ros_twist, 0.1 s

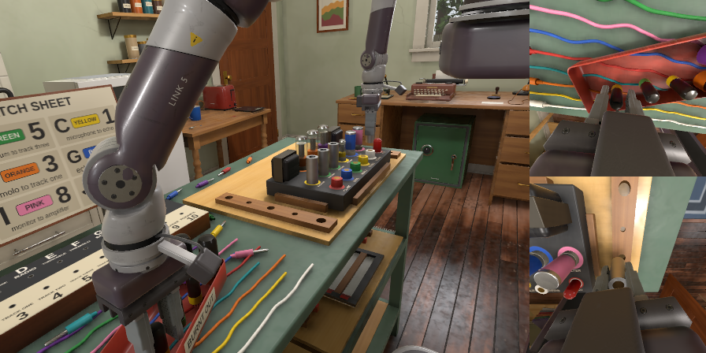R 392 -315 97, 0 0 -100, 20 -98 0, 28. L 354 595 41, 1 0 -100, 0 -100 0, 33. Base. Camera 48 767 372, 55 -75 -36, -82 -57 -6

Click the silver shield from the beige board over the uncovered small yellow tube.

right_twist: {linear: {x: 0.001, y: 0.105, z: 0.184}, angular: {x: 0.00, y: 0.00, z: 0.00}}
right_gripper: {position: 0.018}
left_twist: {linear: {x: 0.002, y: 0.002, z: 0.127}, angular: {x: 0.00, y: 0.00, z: 0.00}}
left_gripper: {position: 0.033}
cmd_vel: {linear: {x: 0.000, y: 0.000}, angular: {z: 0.00}}
